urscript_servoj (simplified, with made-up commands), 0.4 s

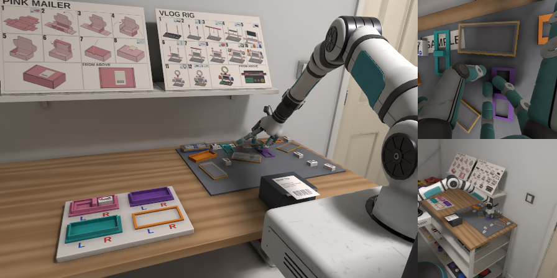R joints 21 57 69 39 39 103, 798 -176 39, 45 25 -86, -75 -41 -51, 18, tips 0 -17 147, 113 -37 129, 10 14 147, -10 14 147, -112 -37 130. Torso joints 701. Base. Camera -149 446 453, 87 -36 -34, -37 -93 4
servoj([0.3658, 1.0020, 1.2058, 0.6762, 0.6803, 1.7913])
rq_move(226)
set_thumb([0.000, -0.017, 0.147])
set_index([0.113, -0.037, 0.129])
set_middle([0.010, 0.014, 0.147])
set_ring([-0.010, 0.014, 0.147])
set_little([-0.112, -0.037, 0.130])
set_torso([0.701])
set_base([0.000, 0.000, 0.0000])

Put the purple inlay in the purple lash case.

servoj([0.3686, 0.9832, 1.2225, 0.5507, 0.7019, 1.8840])
set_index([0.114, -0.037, 0.128])
set_little([-0.113, -0.037, 0.128])
set_base([0.000, 0.000, 0.0001])
